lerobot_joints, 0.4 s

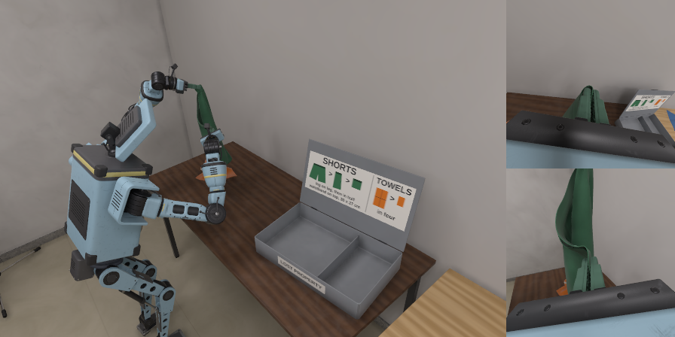R joints 80 28 -23 111 68 -55 -21, 582 -90 480, 59 80 -6, 76 -54 36, 3. L joints 135 15 -54 77 54 -82 45, 627 48 677, 88 -31 -36, -28 -95 13, 4. Torso joints 428. Base. Camera -305 -1513 1267, 53 66 -53, 74 -66 -9
{"right_j1.pos": 79.9, "right_j2.pos": 28.4, "right_j3.pos": -23.1, "right_j4.pos": 111.5, "right_j5.pos": 68.1, "right_j6.pos": -55.4, "right_j7.pos": -20.9, "right_grip.pos": 3, "left_j1.pos": 135.0, "left_j2.pos": 14.9, "left_j3.pos": -53.8, "left_j4.pos": 76.7, "left_j5.pos": 54.2, "left_j6.pos": -82.0, "left_j7.pos": 45.0, "left_grip.pos": 3, "t1.pos": 428.3, "forward.pos": 0.0, "left.pos": 0.0, "turn_left.pos": 0.0}

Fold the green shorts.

{"right_j1.pos": 84.9, "right_j2.pos": 31.3, "right_j3.pos": -23.1, "right_j4.pos": 107.8, "right_j5.pos": 72.6, "right_j6.pos": -59.7, "right_j7.pos": -26.4, "right_grip.pos": 0, "left_j1.pos": 134.2, "left_j2.pos": 16.4, "left_j3.pos": -54.0, "left_j4.pos": 76.6, "left_j5.pos": 58.8, "left_j6.pos": -79.3, "left_j7.pos": 29.2, "left_grip.pos": 5, "t1.pos": 428.3, "forward.pos": 0.0, "left.pos": 0.0, "turn_left.pos": 0.0}
